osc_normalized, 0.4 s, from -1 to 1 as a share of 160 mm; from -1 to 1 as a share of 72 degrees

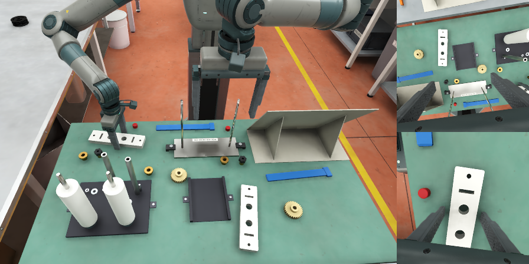R 392 -427 776, -1 0 -100, 98 -18 -1, 82. L 662 -63 1175, 0 0 -100, 0 -100 0, 128. Base. Camera 1109 -173 1602, -67 7 -74, 7 100 4

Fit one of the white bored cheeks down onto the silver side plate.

[-0.001, -0.003, -0.003, 0.001, -0.003, 0.000, 0.45, 0.000, 0.000, 0.000, 0.000, 0.000, 0.000, -1.00, 0.000, 0.000, 0.000]
